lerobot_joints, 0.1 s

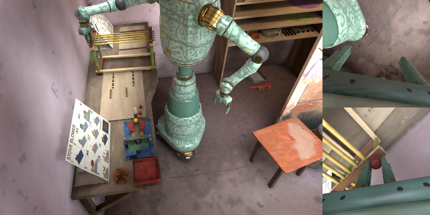R joints 49 57 -38 66 103 -116 101, 467 -531 1112, 0 0 -100, 90 44 0, 23. L joints -44 54 -38 99 6 -34 70, -22 360 797, 6 -4 -100, 8 100 -4, 110. Torso joints 535. Base. Camera 952 1034 2020, -39 -56 -73, -79 61 -4
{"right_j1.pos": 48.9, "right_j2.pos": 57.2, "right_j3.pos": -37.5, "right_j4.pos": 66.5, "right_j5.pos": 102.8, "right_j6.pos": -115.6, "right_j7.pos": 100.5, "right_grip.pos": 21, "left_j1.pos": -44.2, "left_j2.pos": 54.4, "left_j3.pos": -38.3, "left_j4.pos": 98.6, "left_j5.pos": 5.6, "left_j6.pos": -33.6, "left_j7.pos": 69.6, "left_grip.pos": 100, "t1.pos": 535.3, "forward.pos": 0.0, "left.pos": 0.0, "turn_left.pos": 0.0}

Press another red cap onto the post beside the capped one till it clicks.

{"right_j1.pos": 48.0, "right_j2.pos": 56.6, "right_j3.pos": -37.4, "right_j4.pos": 65.7, "right_j5.pos": 101.4, "right_j6.pos": -114.0, "right_j7.pos": 99.3, "right_grip.pos": 12, "left_j1.pos": -44.2, "left_j2.pos": 54.4, "left_j3.pos": -38.3, "left_j4.pos": 98.6, "left_j5.pos": 5.6, "left_j6.pos": -33.6, "left_j7.pos": 69.6, "left_grip.pos": 100, "t1.pos": 535.3, "forward.pos": 0.0, "left.pos": 0.1, "turn_left.pos": 0.0}
